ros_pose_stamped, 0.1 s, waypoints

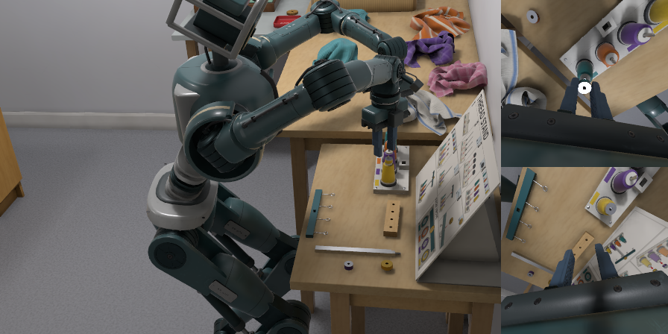R 417 -63 163, 0 -1 -100, 76 65 0, 34. L 454 176 112, 0 1 -100, -86 -51 0, 19. Base. Camera 290 -1539 1021, -12 85 -52, 99 8 -9
right_pose: {position: {x: 0.4165, y: -0.0632, z: 0.1635}, orientation: {x: 0.417, y: 0.909, z: -0.003, w: 0.001}}
right_gripper: {position: 0.0344}
left_pose: {position: {x: 0.4542, y: 0.1761, z: 0.1122}, orientation: {x: -0.868, y: 0.496, z: 0.003, w: 0.003}}
left_gripper: {position: 0.0195}
base: {forward: 0.0000, left: 0.0000, turn_left: 0.000}

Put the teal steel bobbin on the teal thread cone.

right_pose: {position: {x: 0.4166, y: -0.0624, z: 0.1636}, orientation: {x: 0.421, y: 0.907, z: -0.003, w: 0.001}}
left_pose: {position: {x: 0.4528, y: 0.1764, z: 0.1027}, orientation: {x: -0.868, y: 0.496, z: -0.001, w: -0.002}}
left_gripper: {position: 0.0139}
base: {forward: -0.0005, left: -0.0003, turn_left: 0.000}
